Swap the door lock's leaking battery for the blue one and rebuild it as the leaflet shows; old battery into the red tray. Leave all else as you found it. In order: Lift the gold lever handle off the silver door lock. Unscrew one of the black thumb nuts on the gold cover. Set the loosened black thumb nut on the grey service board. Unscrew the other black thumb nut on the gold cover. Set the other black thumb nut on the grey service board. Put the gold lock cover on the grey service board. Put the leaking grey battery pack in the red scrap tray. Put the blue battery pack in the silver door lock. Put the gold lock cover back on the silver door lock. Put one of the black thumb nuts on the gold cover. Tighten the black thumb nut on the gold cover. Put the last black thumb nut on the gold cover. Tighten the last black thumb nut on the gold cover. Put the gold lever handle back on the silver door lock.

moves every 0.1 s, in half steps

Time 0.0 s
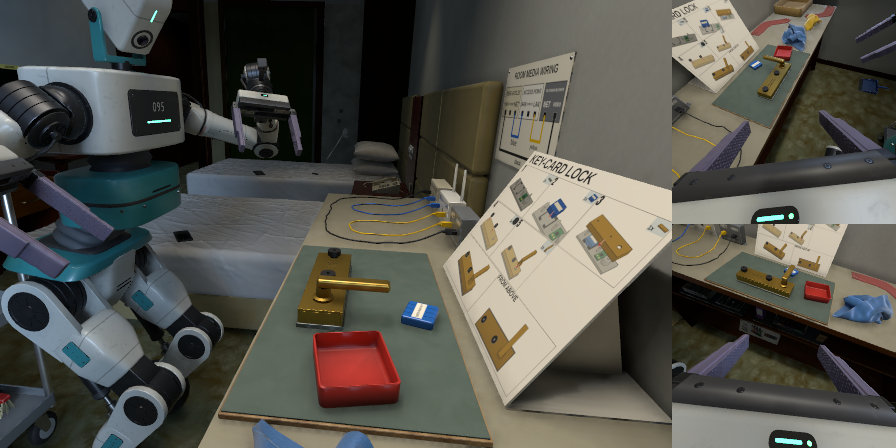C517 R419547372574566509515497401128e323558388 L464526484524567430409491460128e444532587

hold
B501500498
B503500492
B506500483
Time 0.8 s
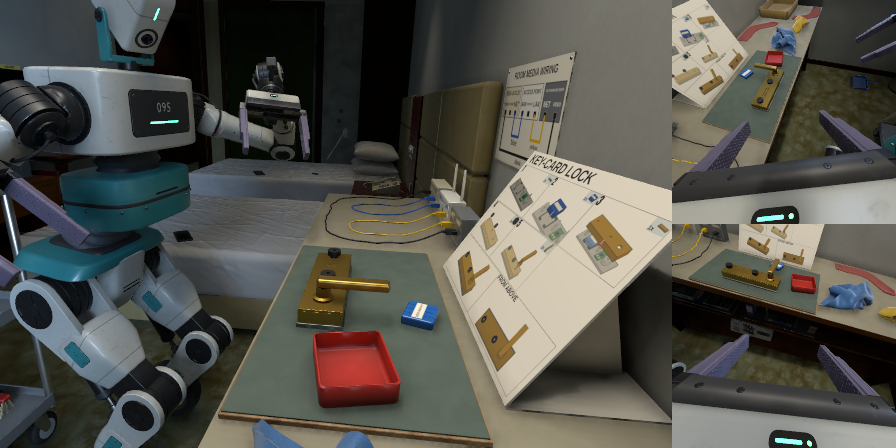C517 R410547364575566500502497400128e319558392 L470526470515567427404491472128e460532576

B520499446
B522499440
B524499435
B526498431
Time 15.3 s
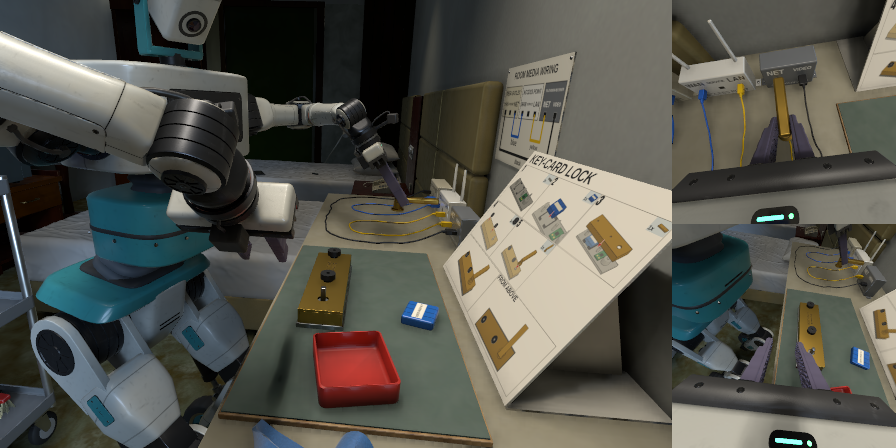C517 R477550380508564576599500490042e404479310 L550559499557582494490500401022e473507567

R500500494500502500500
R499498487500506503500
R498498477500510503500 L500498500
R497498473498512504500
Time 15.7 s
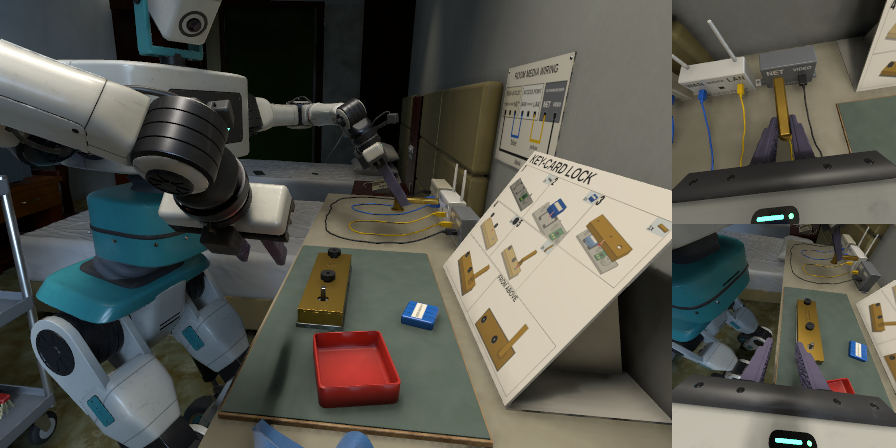C517 R477549377511565576599502484042e402480310 L550559499557582494490500401022e473507567

R496496469500514506500
R496496463501516507500
R495496459502520509500
R494498460502522511500
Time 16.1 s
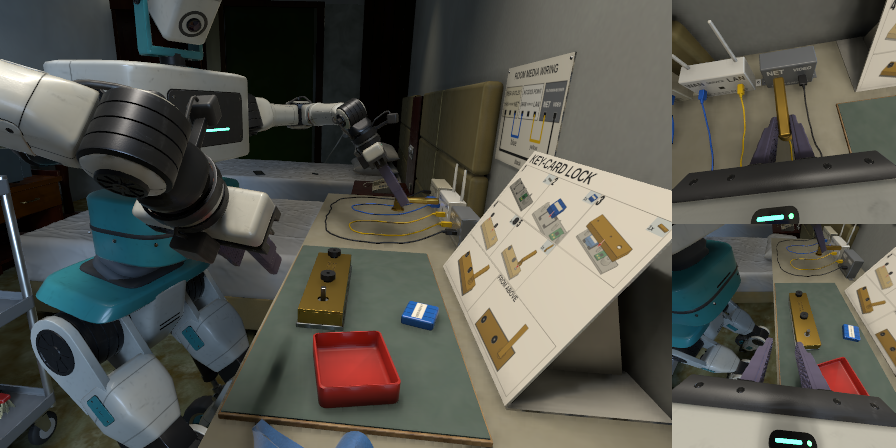C517 R476549368518565574595508471042e394483309 L550559499557582494490500401022e473507567

R491500460504522510500
R489502461505524512500
R489504464509524513500
R492506470510524515500e466554498
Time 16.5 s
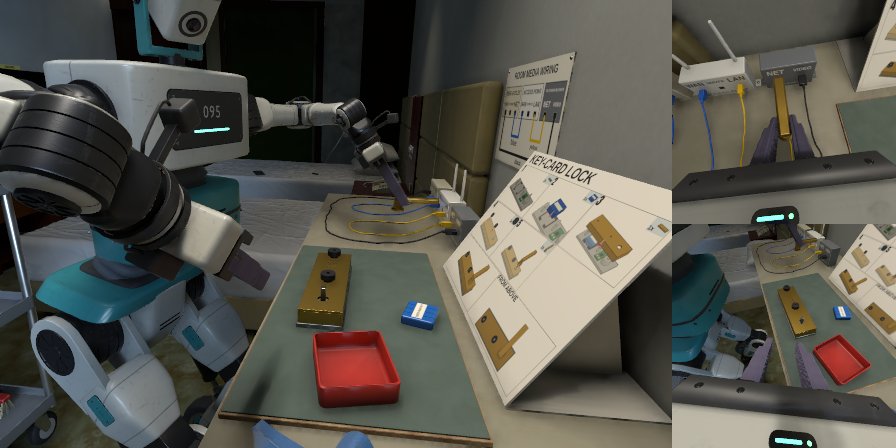C517 R474549360525563574587519455042e384491308 L550559499557582494490500401022e473507567

R494510476512524516500e465562499
R494512484515522516500e474566501
R495514494516518518500e484570501
R501518504516516518500e497572500 Le500498500
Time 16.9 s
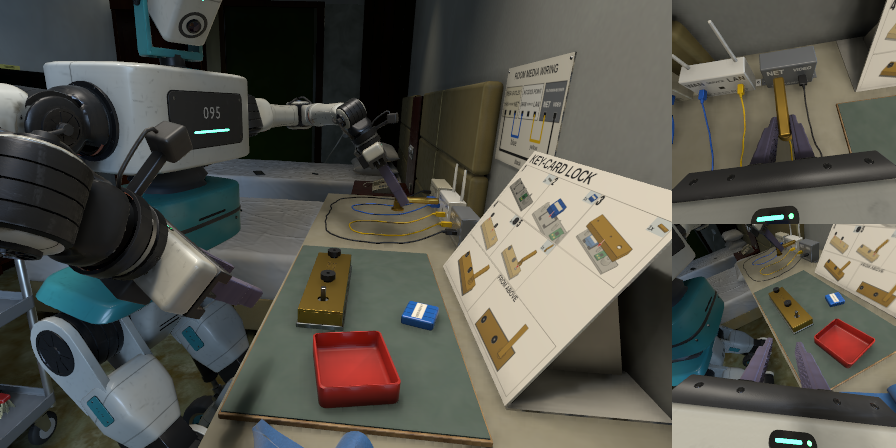C517 R473552357529558576575535445042e379506308 L550559499557582494490500401022e473508567

R506520516517512519500e510578502
R511518528516508521500e525576501
R518516538514504522500e537574502
R522516545513502523500e549572504
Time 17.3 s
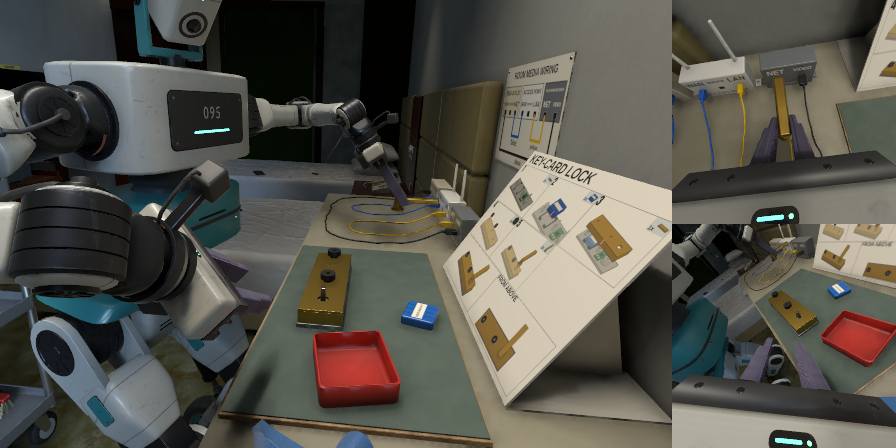C517 R476556364524553581565554446042e384523309 L550559499557582494490500401022e473508567

R525514552510498523500e562566506
R528510561506494524500e573556507
R529508568502492523500e585540508
R527506570496490522500
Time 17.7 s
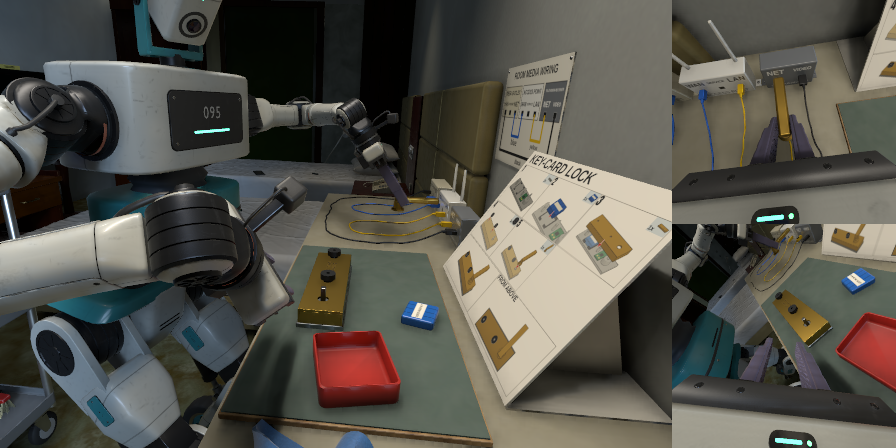C517 R482558378510553584556567451042e400536311 L550559499557582494490500400022e473507567

R526502571489488521500
R524500569483488520500e601506517
R522500564476490518500e598490517
R521500559474492515500e598478520
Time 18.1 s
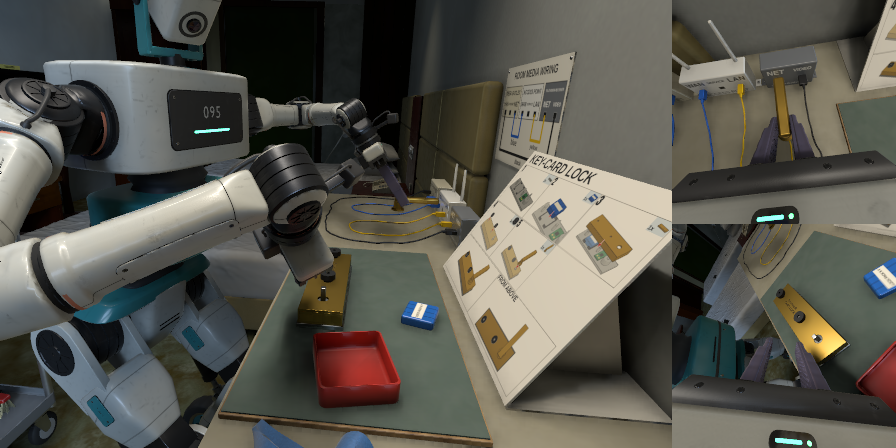C517 R487558393494566575551567446042e423538315 L550559499557582494490500400022e473507567

R518500553471492513500e594470524
R516500545465494509500e589462528
R518500538463498506500e583454530
R518500529463500504500e577446533
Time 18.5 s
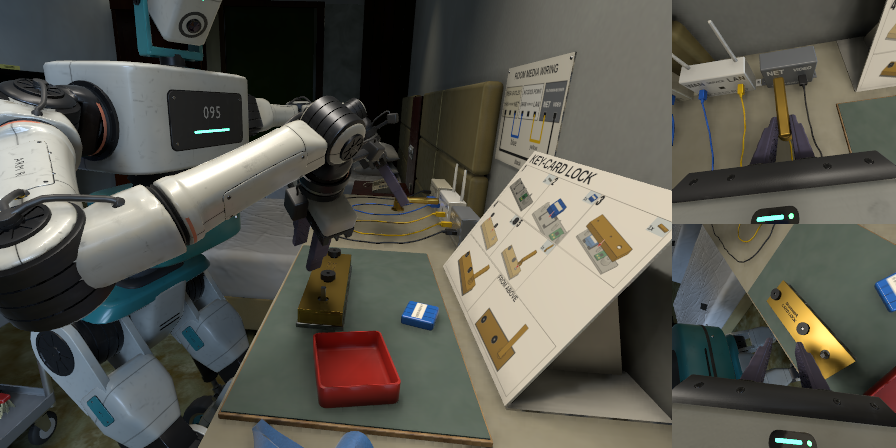C517 R491559403486582555548554431042e443530321 L550559499557582494490500400022e473507567

R516500521460502501500e567446534
R516498515460504498500e559448536
R516496509463504495500e550448535
R517496504466504492500e543448534
